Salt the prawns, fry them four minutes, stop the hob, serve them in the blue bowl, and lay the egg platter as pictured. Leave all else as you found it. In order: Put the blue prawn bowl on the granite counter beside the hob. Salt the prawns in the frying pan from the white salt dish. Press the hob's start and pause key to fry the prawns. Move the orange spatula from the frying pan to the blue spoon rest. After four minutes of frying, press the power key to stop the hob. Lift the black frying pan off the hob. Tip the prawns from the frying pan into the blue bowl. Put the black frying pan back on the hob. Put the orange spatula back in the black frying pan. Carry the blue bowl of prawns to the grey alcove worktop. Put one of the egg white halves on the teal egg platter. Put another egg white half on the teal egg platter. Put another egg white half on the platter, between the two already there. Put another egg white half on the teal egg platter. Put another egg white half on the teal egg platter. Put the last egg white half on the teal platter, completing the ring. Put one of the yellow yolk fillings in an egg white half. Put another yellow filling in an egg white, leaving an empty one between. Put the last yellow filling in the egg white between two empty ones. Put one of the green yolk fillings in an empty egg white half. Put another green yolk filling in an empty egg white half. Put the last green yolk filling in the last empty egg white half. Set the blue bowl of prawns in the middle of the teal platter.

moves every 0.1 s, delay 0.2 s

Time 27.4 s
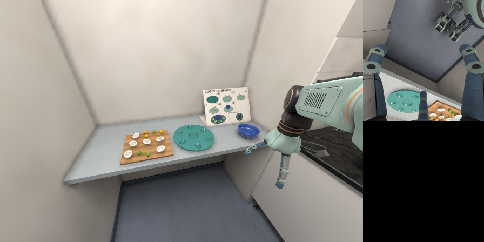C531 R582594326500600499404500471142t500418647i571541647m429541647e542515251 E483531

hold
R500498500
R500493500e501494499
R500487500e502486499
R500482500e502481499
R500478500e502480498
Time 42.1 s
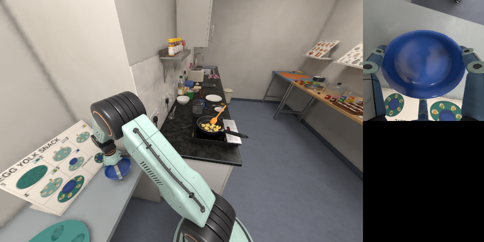C535 R407661356500600500454500411133t500421647i564535647m436535647e459544317 E435536

R510451488
R515453482t500521505i474482504m526484504
R519455478499499500500
R521457475
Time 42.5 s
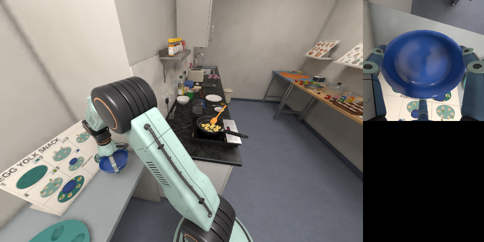C535 R410639352500600500454500411133t500421647i564535647m436535647e469532310 E435536

R522458474500499499500t500520505m526483504
R522459474500499499500
R522459474
R522459474499499500500
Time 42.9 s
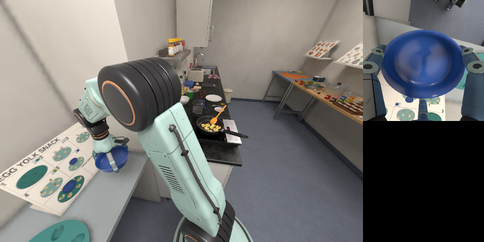C535 R419620341499600501455500410133t500421646i564535647m436534647e483521299 E435536

R522460475i475482504m525483504
R518466479499499499500
R513474484
R507486491
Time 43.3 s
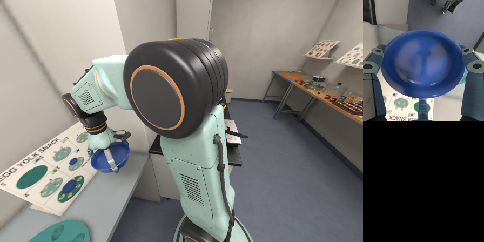C535 R429603330499600500456500410133t500421646i564534647m437534647e498514288 E435536

hold
Ri475481504m524482504
hold
hold
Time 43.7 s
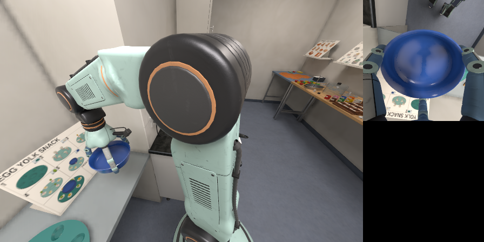C535 R431598327500600500457500410133t500420646i564534647m437534647e504513285 E435536

R500499500 B496499501
B491497502
Rt500522505i476481504m523482504 B485495504
B478492505
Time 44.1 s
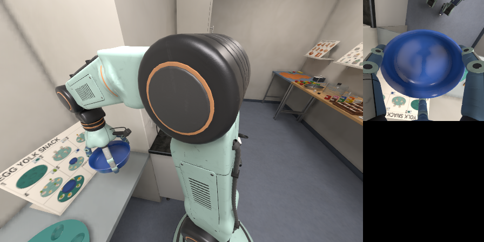C535 R431598327500600500457500410133t500420646i564534647m436534647e504513285 E435536

B472490507
B466488508
B461486510
B456484511
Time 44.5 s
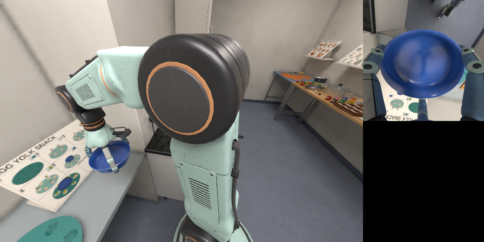C535 R431598327500600500457500410133t500420646i564533647m436533648e502513285 E435536

Ri477480503m522482503 B451482512
B448480513
B444479514
B441478514
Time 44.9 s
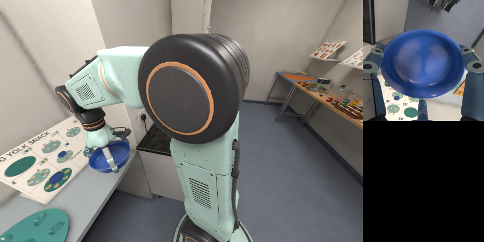C535 R431598327500600500457500410133t500420646i564533647m436533647e501513285 E435536

B437477515
B435476516
Rt500524505i478481503m521483503 B434475517
B434475516
